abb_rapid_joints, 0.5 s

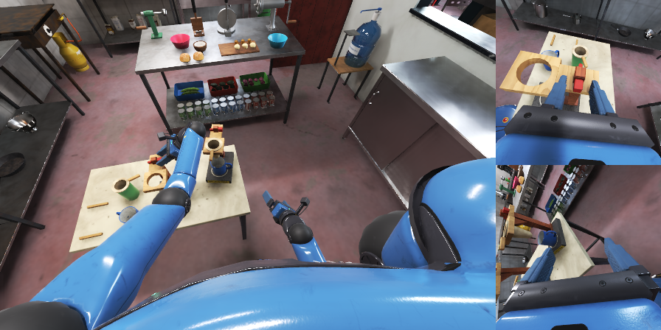R joints -3 -39 123 -1 -29 -135, 377 -199 190, 82 4 -58, -37 -73 -57, 94. L joints -15 40 49 -54 -102 -81, 641 248 273, 0 81 -58, 100 0 0, 44. Torso joints 830. Base. Camera 98 -16 943, 53 -12 -84, -22 -97 0
T_ROB_R: MoveAbsJ [-3.4,-38.6,122.8,-0.5,-29.4,-134.8], vmax, fine, tool0;
T_ROB_R: g_MoveTo 94.0;
T_ROB_L: MoveAbsJ [-14.9,40.3,49.5,-53.5,-102.0,-81.2], vmax, fine, tool0;
T_ROB_L: g_MoveTo 44.0;
Set_torso [830.3];
Set_base [0.0,0.0,0.0];

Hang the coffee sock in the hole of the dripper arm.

T_ROB_R: MoveAbsJ [-3.7,-38.6,122.8,-1.0,-29.5,-134.2], vmax, fine, tool0;
T_ROB_L: MoveAbsJ [-17.6,41.6,56.7,-53.6,-105.4,-82.2], vmax, fine, tool0;
Set_base [0.0,-0.1,0.0];
